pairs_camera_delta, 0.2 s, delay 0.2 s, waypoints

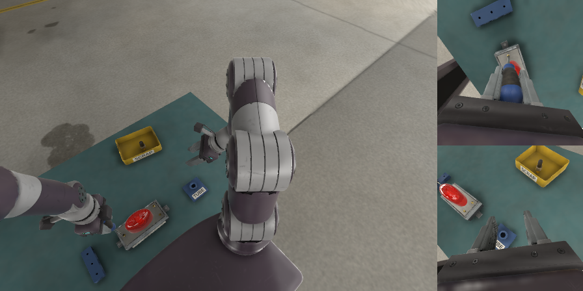R -102 40 802, -73 36 58, 5 -82 57, 50. L -341 237 647, -5 56 83, -17 -82 54, 30. Base. Camera 858, 0 -58 -82

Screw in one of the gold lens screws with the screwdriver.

R: position x=+0 y=+0 z=+0 | L: position x=+2 y=+2 z=-1 rotation rx=+0.3 ry=-30.4 rz=-42.8 grip=-9 | base forward=+0 left=+0 turn_left=+0.0
